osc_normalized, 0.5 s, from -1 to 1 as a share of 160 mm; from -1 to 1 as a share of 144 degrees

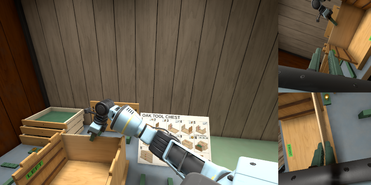R 643 -197 200, 31 29 -90, 68 -73 0, 6. L 452 174 225, 60 -79 12, 0 -14 -99, 20. Base. Head -42 18. Camera 118 -62 618, 71 -63 -32, -67 -74 0

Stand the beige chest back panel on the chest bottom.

[0.000, 0.000, 0.000, 0.002, -0.002, 0.000, 0.53, 0.000, 0.000, 0.000, 0.000, 0.000, 0.000, 0.64, 0.000, 0.000, 0.000, 0.000, 0.000]
